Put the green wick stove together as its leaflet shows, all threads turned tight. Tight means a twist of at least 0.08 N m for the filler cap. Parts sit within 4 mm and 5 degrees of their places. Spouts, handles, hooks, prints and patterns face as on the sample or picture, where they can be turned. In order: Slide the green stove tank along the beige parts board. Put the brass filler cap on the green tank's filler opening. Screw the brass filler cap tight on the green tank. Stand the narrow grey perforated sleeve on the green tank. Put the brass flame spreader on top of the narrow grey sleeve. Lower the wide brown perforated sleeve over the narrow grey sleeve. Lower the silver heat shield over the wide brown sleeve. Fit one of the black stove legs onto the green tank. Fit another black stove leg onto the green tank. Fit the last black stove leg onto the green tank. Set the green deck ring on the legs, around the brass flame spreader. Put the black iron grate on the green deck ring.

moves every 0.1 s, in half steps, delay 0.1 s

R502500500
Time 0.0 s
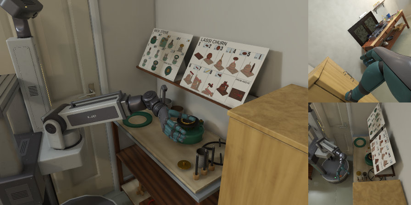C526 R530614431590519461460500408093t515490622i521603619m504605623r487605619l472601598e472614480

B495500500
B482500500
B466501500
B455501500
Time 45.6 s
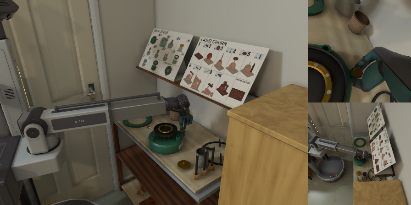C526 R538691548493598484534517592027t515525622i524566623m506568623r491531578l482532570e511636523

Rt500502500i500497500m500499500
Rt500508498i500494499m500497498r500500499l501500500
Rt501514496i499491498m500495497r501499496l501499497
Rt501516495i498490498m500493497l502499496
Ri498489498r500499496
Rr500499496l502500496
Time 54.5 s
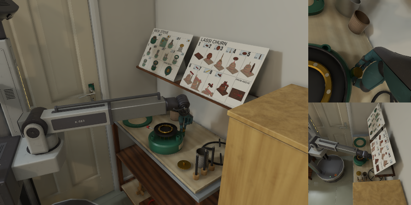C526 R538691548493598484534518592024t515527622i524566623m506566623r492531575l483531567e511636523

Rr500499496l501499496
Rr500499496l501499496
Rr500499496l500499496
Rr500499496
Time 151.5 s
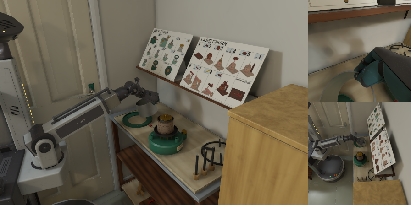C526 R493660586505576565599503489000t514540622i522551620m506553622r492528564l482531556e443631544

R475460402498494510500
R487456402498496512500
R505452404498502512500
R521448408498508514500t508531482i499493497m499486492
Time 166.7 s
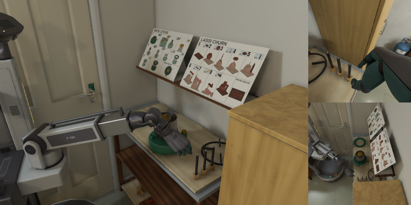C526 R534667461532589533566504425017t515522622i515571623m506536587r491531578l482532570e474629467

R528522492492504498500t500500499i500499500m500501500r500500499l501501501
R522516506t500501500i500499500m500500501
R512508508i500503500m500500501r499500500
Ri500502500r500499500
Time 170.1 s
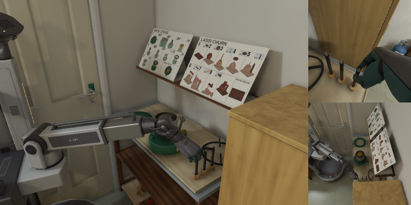C526 R547677464534590527564499423000t515535622i516559622m506536587r491531578l482532570e485638472

Rt502517493m500498496r500499496l502499496
Rm501498496r500499496l502499496
Rm501498496r500499496l501499496
Rm500499496r500499496l501499496
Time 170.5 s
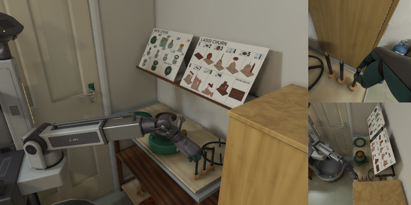C526 R547677464534590527564499423000t515538621i516559622m506534583r492530574l483531565e485638472

R500498500i503484495m500499496r500499496l501499496
R500484500m500499496r500499496
R502466500m500499496r500499496l500500498
R502454502t503516493m500499496r500499496
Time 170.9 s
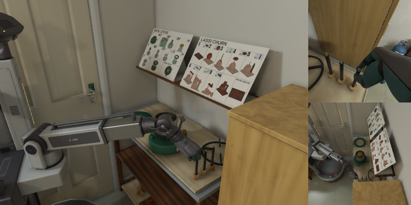C526 R547676464534590527564499423000t515538621i517559622m507533578r492529570l484530560e485636472

R500448508m500499496r500500496l500501499
R500450528500498500500t504516493m500499496r500500496l500501499
R501456548500496500500
R503466568500496500500m500500497r500500497l500501499
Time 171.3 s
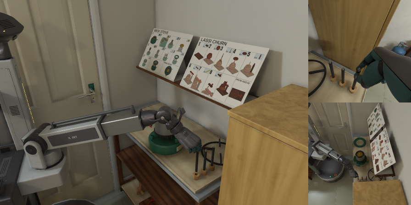C526 R547666466534590527565499424000t514538621i517559622m507532573r492528566l483530558e485628474

R501474578500494500500
R501478584500494500500
R501480586500494500500
R501484586500494500500
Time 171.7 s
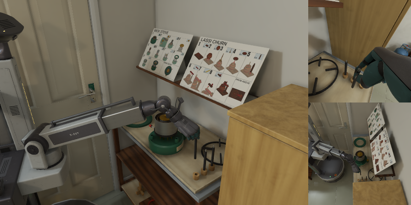C526 R547660480533590528567499426000t515538621i517559622m507532571r492528564l483531556e485622486

R499486586500494500500
R497486586502494500500
R497488586502492502500
R495488584500492502500
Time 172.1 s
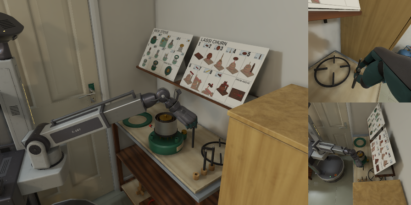C526 R547656498532590529570498429000t515538621i517559622m507532570r492528564l483531556e485619501

R493488584500492500500
R489490584502490500500
R487492584502490500500t505516493m500501499r500501498
R483494584500488500500
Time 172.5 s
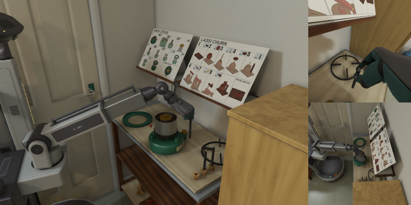C526 R545654517530590531574499433000t515538621i517559622m507532570r492528564l483531556e484617515

R477494582500486500500
R469492578502484500500
R461490573502480500500
R453488563500474500500
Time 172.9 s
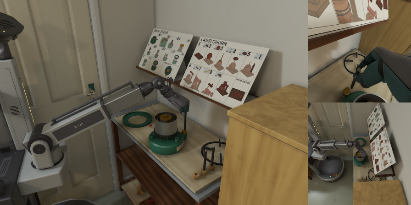C526 R539652537526590534581499441000t516538621i517559622m507533570r492529563l483531556e479616527

R447486553500472500500
R443488541502470500500
R444492531502472502500
R450502521500474502500
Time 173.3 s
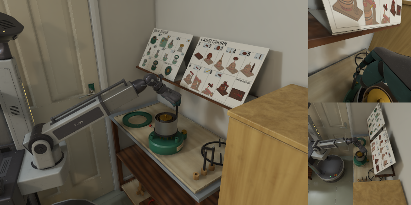C526 R528650550519590539591498458000t516538621i517559622m507533570r492529563l483531556e469614530

R460510515500478502500
R474520508502486500500
R488524502502492500500
R498516500
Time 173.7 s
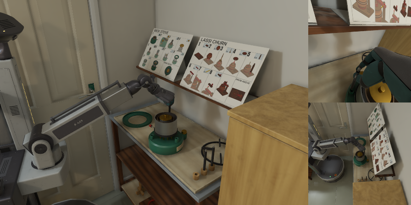C526 R518652554513590541596499473000t517538621i517559622m507533570r492529563l483531556e462617529

hold
hold
hold
hold
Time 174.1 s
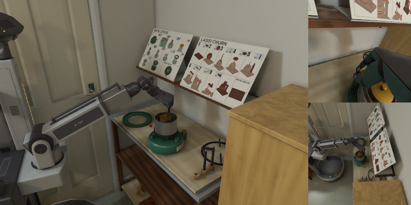C526 R518654554512590542597499474000t517538621i517559622m507533570r492529563l483531556e462618528

hold
R500500498
hold
R502500498
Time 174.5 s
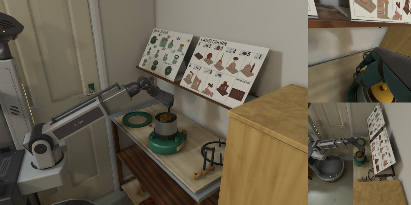C526 R518654554512590542597499474000t517538621i517559622m507533570r492529563l483531556e462618528

hold
R502500498
hold
R500502498498500500500
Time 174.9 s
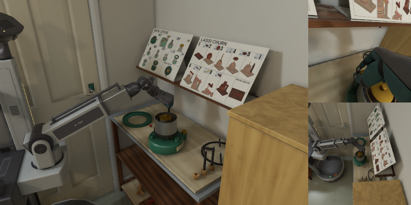C526 R518654554512590542597499474000t517538621i517559622m507533570r492529563l483531556e462618528

R500504498498500498500t504515494i502483494
R500506498
R500508498498500498500
R502510498
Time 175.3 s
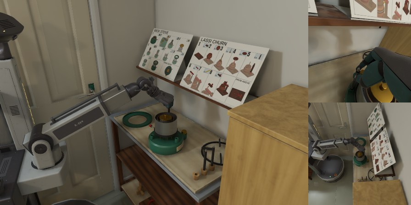C526 R517655553513590541597498474000t517537622i518558622m507533570r492529563l483531556e461619528

R502510498
hold
hold
hold
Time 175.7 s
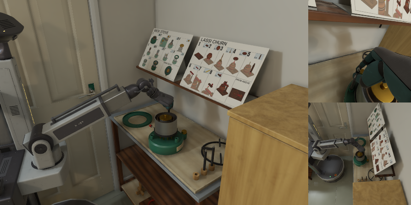C526 R517656553513591540597497474000t518537622i518558622m507533570r492529563l483531556e461621528

R502506500t502516493
R502514500
R502516498
R502516498
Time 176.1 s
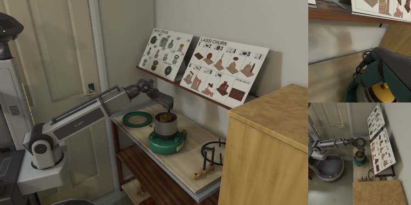C526 R518658553513591540597497474000t518537622i518558622m507533570r492529563l483531556e461622528

R502514498
R502512498502500500500
R500508498
hold
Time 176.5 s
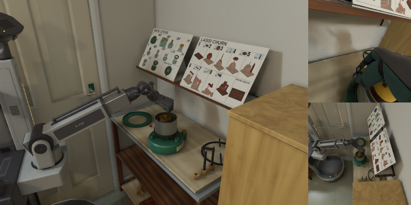C526 R518661553513590541597497474000t518537622i518558622m507533570r492529563l483531556e461625528

R502500500
hold
Rt501512495i501488496
Rt500504499i500496499r500500499
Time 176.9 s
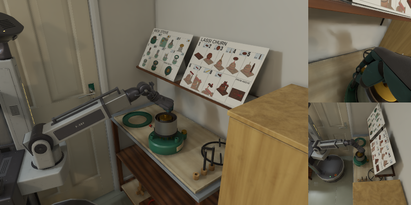C526 R518661553513590541597497474000t518537622i518558622m507533570r492529563l483531556e461625528

Rt500499500i500501500r500500499
Rr499500500
Rr499500500
Rt500499499i500501500r500500499
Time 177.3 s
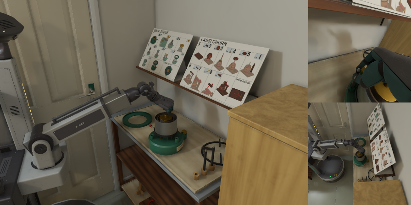C526 R518661553513590541597497474000t517535622i518560622m507533570r492529564l483531556e461625528

Rt500497500i499503501m500500501r500500501l500500501
Rt500496500
Rm500500505r500500503l500500502
Rt499498500m500502509r500501505l500499506
